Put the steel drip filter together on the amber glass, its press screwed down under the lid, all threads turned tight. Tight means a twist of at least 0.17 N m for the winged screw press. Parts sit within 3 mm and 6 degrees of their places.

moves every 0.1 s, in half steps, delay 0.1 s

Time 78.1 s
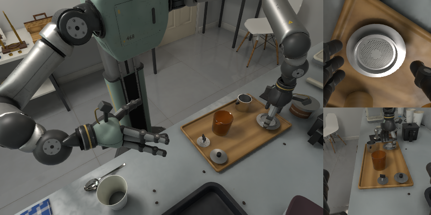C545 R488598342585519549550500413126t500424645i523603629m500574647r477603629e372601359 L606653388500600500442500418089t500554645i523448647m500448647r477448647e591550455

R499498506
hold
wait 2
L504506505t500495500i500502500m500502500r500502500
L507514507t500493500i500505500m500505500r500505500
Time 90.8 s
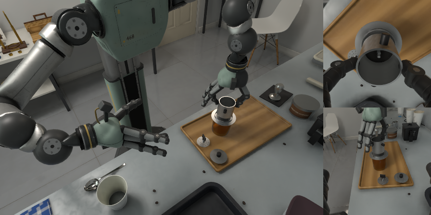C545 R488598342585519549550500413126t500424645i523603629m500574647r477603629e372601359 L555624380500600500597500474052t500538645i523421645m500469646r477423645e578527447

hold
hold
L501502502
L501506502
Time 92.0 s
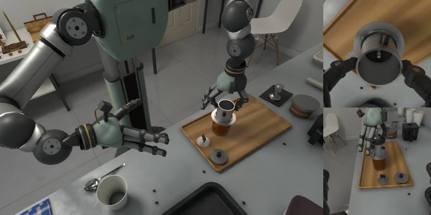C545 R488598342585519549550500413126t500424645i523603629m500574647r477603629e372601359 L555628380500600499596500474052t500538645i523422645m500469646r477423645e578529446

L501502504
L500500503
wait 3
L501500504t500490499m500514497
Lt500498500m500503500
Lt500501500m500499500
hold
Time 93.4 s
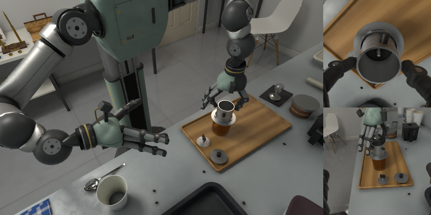C545 R488598342585519549550500413126t500424645i523603629m500574647r477603629e372601359 L555626380500600499597500474062t500543645i523420644m500463646r477421644e578528447

L500492503t500503500i500482489m500495500r500483490
Lt500499500i500488491r500487491
Li500491493r500491493
Li500496496r500493494
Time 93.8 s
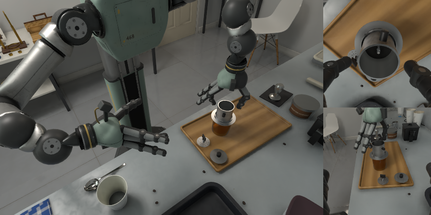C545 R488598342585519549550500413126t500424645i523603629m500574647r477603629e372601359 L555625380500600499596500474069t500545645i523403634m500458646r477403634e578528447

L500496503t500502500i500495495m500502500
L501482504t500499500m500505500
L498466501t500495500m500509500
L489450495t500491500m500511500
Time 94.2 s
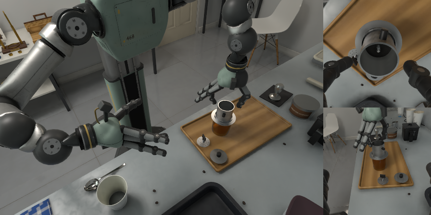C545 R488598342585519549550500413126t500424645i523603629m500574647r477603629e372601359 L554622379500600499596500474064t500544645i523402633m500462647r477398629e578526448

L478444486t500489500m500512500
L460466472503496500500t500488500m500512500
L449498463506490501500t500488500m500505500e449500443
L449530463508486501500t500488500m500505500e442506436
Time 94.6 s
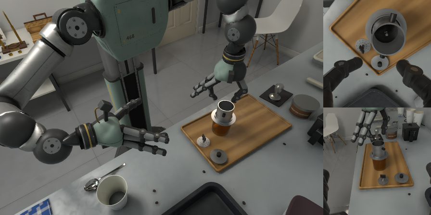C545 R488598342585519549550500413126t500424645i523603629m500574647r477603629e372601359 L548614375499600501597501476041t500533645i523402633m500474647r477398629e573523445

L457544467511482502500t500498499m500504499e444518437
L463556473512480503500t500495498i500498498m500513497r500503503e455538438
L472560478511480505500t500498500i500495496m500502500r500499500e466550446
L479566485511480505500t500497500m500502500r500499500e473556453
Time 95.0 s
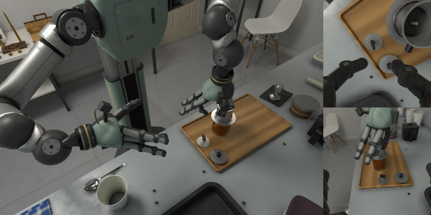C545 R488598342585519549550500413126t500424645i523603629m500574647r477603629e372601359 L539625367497600509599504489026t500526644i523403634m500482645r477399630e562527431

L485570489511480505500t500491498i500498498m500508497r500503502e477560458
L491572494508482504500t500499501i500497497m500497501r500500499e484562465
L496572498506486505500t500500501i500497497r500499499e488556474
L500556503504492502500i500497498e493542483
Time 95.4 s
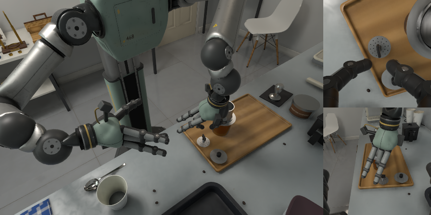C545 R488598342585519549550500413126t500424645i523603629m500574647r477603629e372601359 L536643365491598517600508505023t500523644i523401633m500482646r477399630e557542421

L501534504
L501514504i500496497
L501502504498500501500
hold
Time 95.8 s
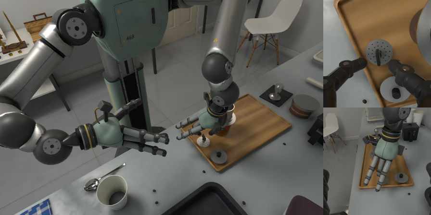C545 R488598342585519549550500413126t500424645i523603629m500574647r477603629e372601359 L536647365491598518599508506027t500524645i523398630m500479647r477398629e557545420

L500498503
L500500503t500498500i500499499m500502500
L500508503t500495500m500505500
L500516503t500495500
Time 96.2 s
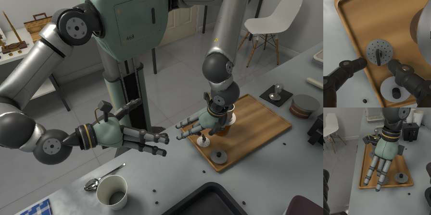C545 R488598342585519549550500413126t500424645i523603629m500574647r477603629e372601359 L536648365490598517599509506025t500523645i523399630m500480647r477398629e557545421

L498520504t500495500m500505500
L501518504t500495500m500505500
L501512504t500495500m500505500
L501506504t500495500m500505500
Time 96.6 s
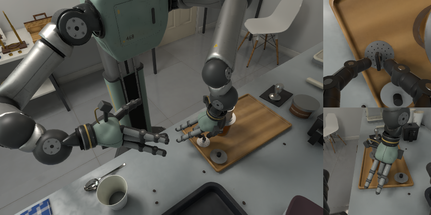C545 R488598342585519549550500413126t500424645i523603629m500574647r477603629e372601359 L536652365490598517599509506014t500517645i523399630m500486647r477398629e557548420

Lt500495500m500505500
Lt500495500m500505500
Lt500495500m500505500
Lt500495500m500503500
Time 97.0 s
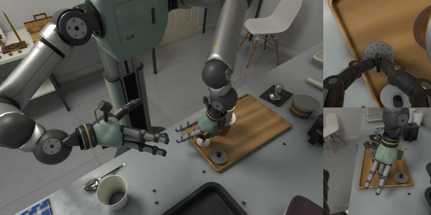C545 R488598342585519549550500413126t500424645i523603629m500574647r477603629e372601359 L536652365490598517599509506003t500512645i523399630m500491647r477398629e558549420

Lt500492496i500500499m500513494r500502502
Lt500484491i500503502m500526485r500506505
Lt500478486i500506505m500535476
Lt500479488i500506505m500533478r500506505
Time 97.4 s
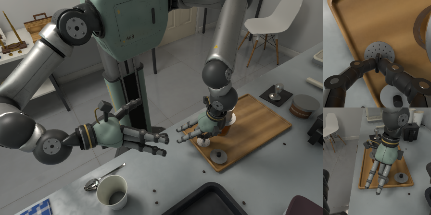C545 R488598342585519549550500413126t500424645i523603629m500574647r477603629e372601359 L536652365490598517599509506000t500509644i523403634m500493646r477401632e558549420

Li500505503m500534478r500506505
Li500504502r500507505
Li500503502r500507505
Li500507504
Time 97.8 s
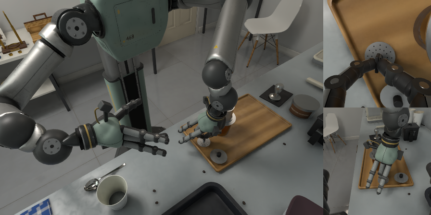C545 R488598342585519549550500413126t500424645i523603629m500574647r477603629e372601359 L536652365490598517599509506000t500509644i523410639m500493646r477408638e558549420

Rt500503500m500497500 L500486503500502500500r500505503
Rt500507500m500493500 L500462503500504500500
R506502515500498500500t500510500m500490500 L500430503500514500500i500504502
R517512534498492501500t500511500m500490500 L501404504500528503500i500504502r500503502
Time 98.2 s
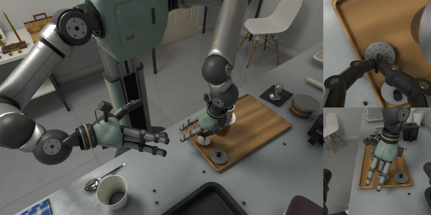C545 R489598343585519549550500414118t500431645i523603629m500567647r477603629e373602359 L536645365491598518600509502000t500509644i523417643m500493646r477414642e557543421

R539524553498482501500t500509500m500490500 L503388508500540503500
R564538565498472501500t500508500m500490500 L513386515502546503500
R585546562497464502500t500506499m500489499e612526446 L526392523502550503500i500502501m500534477r500501500e465418520
R594546551497460502500t500506499m500490499e644516440 L541406532502548503500e475422530
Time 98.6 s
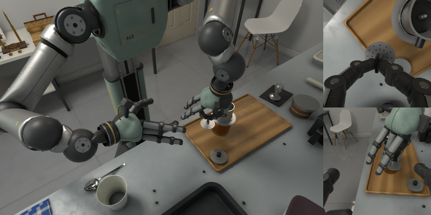C545 R498605354576520562563500423098t500440646i523603629m500556647r477603629e380604355 L537624366494598520596511473000t500509644i523420644m500493646r477416643e553531424

R596542541497458502500t500506500m500496500 L552426541502544503500
R587534531495462504500t500507500m500496500 L558460547502534503500i500501500r500502501
R579530524495466504500t500503500m500496500 L560486548502526503500i500501500r500504502
R570526518497470502500t500506500i500498502m500483499r500498502 L546500540503518500500
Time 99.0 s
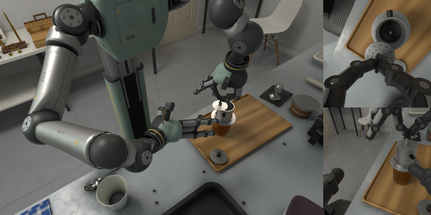C545 R517613361554522581583499445085t500446645i523603629m500548646r477603629e411604344 L549611374498598522584514447000t500509644i523421645m500493646r477417643e553516432

R561524513497476502500t500499499i500499500m500499500r500499500 L525508524502510499500
R550520508497482502500t500502500 L509516513
R551520510497482502500t500503500i500501499r500501499 L506518508
R554520510497484502500m500504500 L507516507
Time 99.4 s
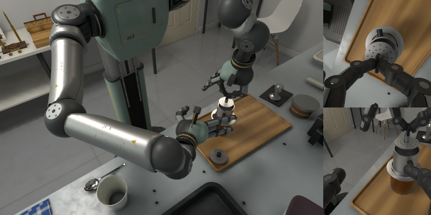C545 R530619364538524589592500461079t500448645i523599632m500544646r477599632e436590338 L554614379500597523580514441000t500509644i523422645m500493646r477420645e556515435

R560520511496486501500i500503498r500503498e624420521
R564522510496488501500i500504496r500504496e612434532 L502502506
R559522509496488501500i500502498r500502498e599460545
R551520513498492501500e579492544
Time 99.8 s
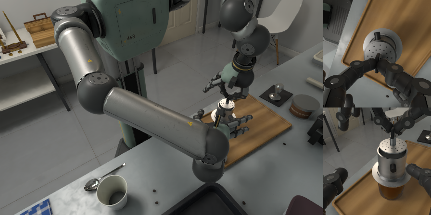C545 R543624365528526593596500471078t500451645i523602630m500547646r477602630e460574342 L555615379500597523580514442000t500509644i523422645m500493646r477420645e558517435

R545518517e554514537
R529514516500500500500
R511508509
hold
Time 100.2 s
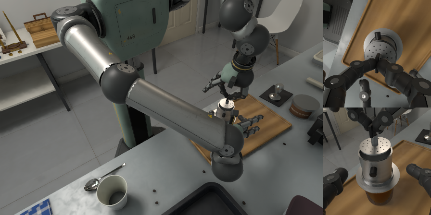C545 R552627367525526593597500474078t500451645i523602629m500547646r477602629e473573350 L555615379500597523580514441000t500509644i523422645m500493646r477420645e558517435

hold
hold
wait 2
R496500505
hold
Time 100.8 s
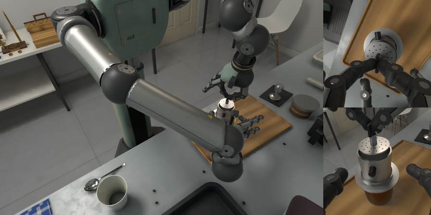C545 R552627367525526593597500474078t500451645i523602629m500547646r477602629e473573349 L555615379500597523580514441000t500509644i523422645m500493646r477420645e558517435

hold
hold
L497500502
L497504500
L497506500
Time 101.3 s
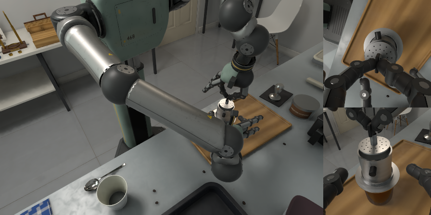C545 R552628367525526593596500474078t500451645i523602629m500547646r477602629e473574349 L555616379500597523580514441000t500509644i523422645m500493646r477420645e558517435

L498506501
L500504503
L500502503
L500504503
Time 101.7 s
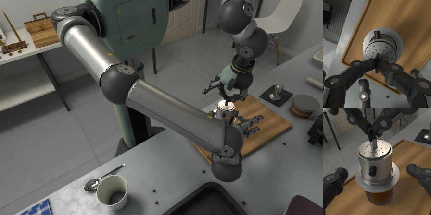C545 R552628367525526593596500474078t500451645i523602629m500547646r477602629e473574349 L555617379500597523580514441000t500509644i523422645m500493646r477420645e558518435

L498506504
L498508504
L500508503
L500510503
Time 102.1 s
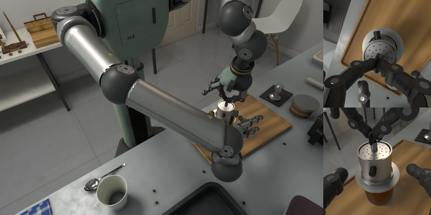C545 R552628367525526593597500474078t500451645i523602629m500547646r477602629e473574349 L555619379500597523580514441000t500509644i523422645m500493646r477420645e558518434

L500510503
L498510504
L498510504
L498510501
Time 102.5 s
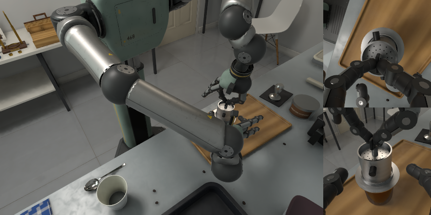C545 R552628367525526593597500474078t500451645i523602629m500547646r477602629e473574349 L555621379500597523580514441000t500509644i523422645m500493646r477420645e559520434

L498510501
L500508503
L498508504
L498506504
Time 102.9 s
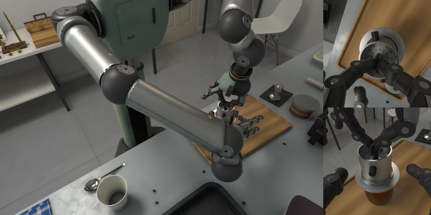C545 R552628367525526593597500474078t500451645i523602629m500547646r477602629e473574349 L555623379500597523580514441000t500509644i523422645m500493646r477420645e559521433

L500506503
L500506503
L500506503
L498504501
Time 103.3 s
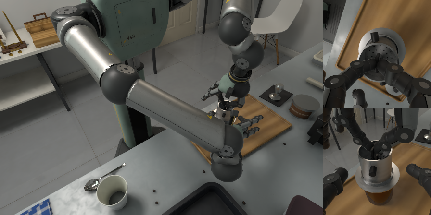C545 R552628367525526593597500474078t500451645i523602629m500547646r477602629e473574349 L555625379500597523580514442000t500509644i523422645m500493646r477420645e560522433

L498504501
L498504504t500480490i500501500m500535476r500501500
L498504504
hold
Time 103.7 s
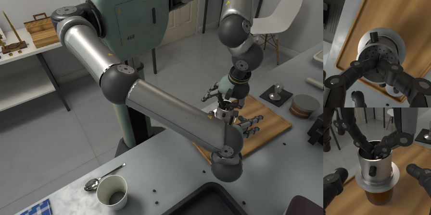C545 R552628367525526593597500474078t500451645i523602629m500547646r477602629e473574349 L555627379500597523580514441000t500509644i523423645m500493646r477421645e560523432

Lt500480489r500501500
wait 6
L498496501t500489495m500519490
Lt500500501m500501500
L498496504t500501500m500499500
L498496504
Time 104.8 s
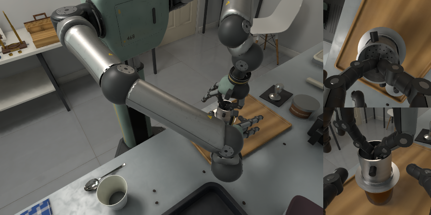C545 R552628367525526593597500474078t500451645i523602629m500547646r477602629e473574349 L555626379500597523580514441001t500510645i523423645m500491647r477422645e560523432

L500496503t500501499m500500499
Li500498499m500500499r500498499
Lt500503499m500498499
hold
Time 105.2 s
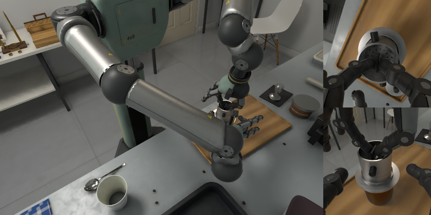C545 R552628367525526593597500474078t500451645i523602629m500547646r477602629e473574349 L555626379500597523580514441004t500511644i523422645m500490647r477422645e560523433

Rt500501500m500498500 Lt500502500
R495496506t500504500m500495500 L498494504t500505501i500490495m500495501r500490495
R495494511 L498488504t500508501i500484491m500492501r500487493
R499496516t500504500 L496480505t500511501m500489501r500483490
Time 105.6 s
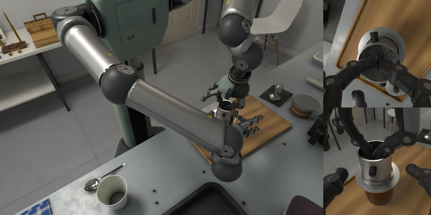C545 R551628368525526593597500474076t500452645i523602629m500545646r477602629e472573349 L555626379500597523580514441008t500514644i523419643m500488646r477419643e560523433

R501500522 L493476507498500501500t500513500i500486490m500488500r500486490
R503504525t500500499m500496500 L493478510494498502500t500513500i500490493m500488500r500490492
R506506528501500502500t500506500i500496503m500488499r500496503 L491480511491498501500t500513500m500488500r500494495
R505506531t500501500i500501500m500501500r500501500 L488482514488498501500t500513500i500497497m500488500
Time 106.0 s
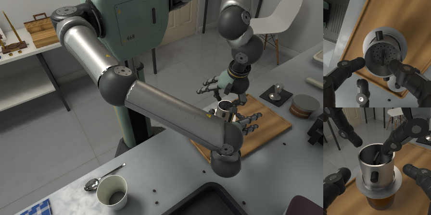C545 R552628371525526593596500474069t500455645i523602629m500542646r477602629e472574349 L554622380499598521580513442034t500527645i523401632m500475647r477401632e561520435

R504504529i500501499m500503500r500501499 L485488516486498501500t500513500i500499499m500488500
R503504525 L483492517484498502500t500513500i500499499m500488500e529490536
R502504520m500503500 L483494517487498502500t500513500i500496497m500488500
R500502517 L483500517487498502500t500512500m500488500
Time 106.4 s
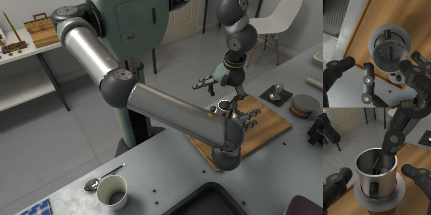C545 R554630376525526593597501474067t500457645i523602629m500541646r477602629e472578349 L550619383498600510581507442065t500542645i523400631m500459647r477398629e569517445

R499500513 L482504516487498502500t500508500i500499499
R499500508 L488506511491498501500
R497498507 L492506506
L495504504498500501500
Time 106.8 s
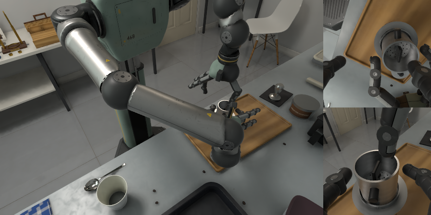C545 R554630378525526593597501474068t500457645i523602629m500542646r477602629e472578349 L548620385497600502582503442084t500551645i523397629m500450647r477398629e572517449

hold
hold
R498498504
Rt500502500m500498500
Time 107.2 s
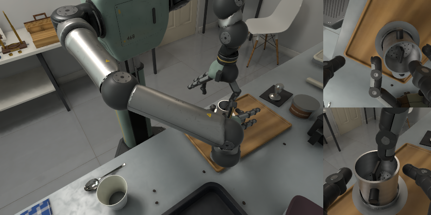C545 R554630378525526593597501474068t500457645i523602629m500542646r477602629e471579349 L547620385497600502582504442085t500552645i523398629m500449647r477398629e573518450

R498498504499500498500t500505500m500495500
hold
Rt500505500m500495500
Rt500505500m500495500
